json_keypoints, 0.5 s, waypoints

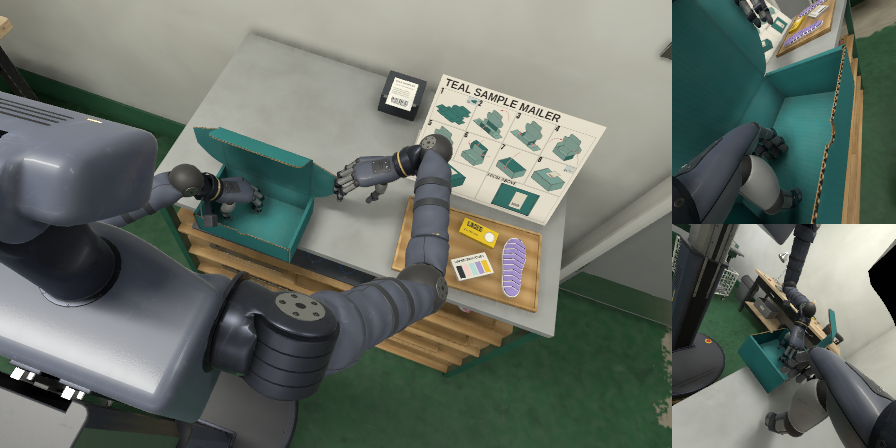R 509 -222 971, -9 24 -97, -38 89 25, 60, tips 15 9 124, 21 85 125, 4 84 125, -13 84 122, -27 87 109. L 437 47 837, 1 -1 -100, -68 73 -1, 54, tips 14 -10 124, 21 -80 125, 4 -79 125, -13 -82 122, -27 -84 109. Base. Camera -39 -268 1856, 46 7 -88, 32 -94 10
{"right": {"points": [520.3, -250.0, 1087.2, 524.5, -257.2, 961.0, 493.8, -186.1, 981.3], "thumb": [15.1, 9.4, 124.5], "index": [20.8, 84.6, 125.3], "middle": [4.3, 84.4, 124.8], "ring": [-12.7, 84.0, 121.7], "little": [-27.3, 86.9, 109.2]}, "left": {"points": [435.7, 47.5, 956.9, 411.6, 73.8, 836.5, 462.1, 19.7, 837.3], "thumb": [14.5, -10.2, 123.8], "index": [21.1, -79.6, 125.3], "middle": [4.3, -78.7, 125.0], "ring": [-12.8, -81.9, 121.6], "little": [-27.0, -83.9, 108.8]}, "base": [0.0, 0.0, 0.000]}

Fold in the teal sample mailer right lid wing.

{"right": {"points": [456.2, -234.1, 1069.2, 456.1, -229.2, 942.8, 441.6, -155.6, 971.1], "thumb": [15.2, 9.5, 124.5], "index": [20.9, 85.4, 124.9], "middle": [3.5, 84.2, 125.8], "ring": [-12.0, 86.6, 121.6], "little": [-27.2, 86.9, 109.2]}, "left": {"points": [434.7, 49.8, 942.5, 406.4, 80.6, 822.5, 463.3, 19.4, 822.5], "thumb": [15.4, -8.5, 124.9], "index": [21.1, -88.0, 125.1], "middle": [4.3, -86.1, 125.0], "ring": [-12.7, -84.7, 121.6], "little": [-27.1, -86.2, 109.5]}, "base": [0.0, -0.1, 0.000]}
